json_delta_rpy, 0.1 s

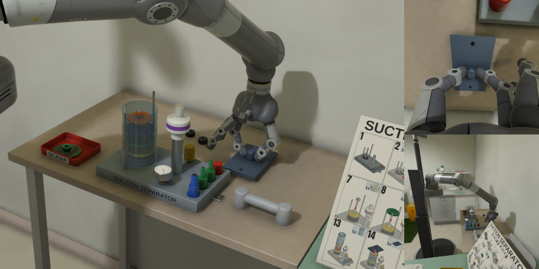R 573 -501 42, 0 0 -100, 26 96 0, 17, tips 0 -22 175, 30 105 171, 0 18 178, -30 106 170. Base. Camera -741 -644 782, 86 18 -47, 24 -97 6

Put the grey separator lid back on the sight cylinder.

{"arm": {"position": {"x": 0.1, "y": 0.0, "z": 7.5}, "grip": 0.02, "ring": {"ring_x": 0.0, "ring_y": -3.0, "ring_z": 1.4}}}
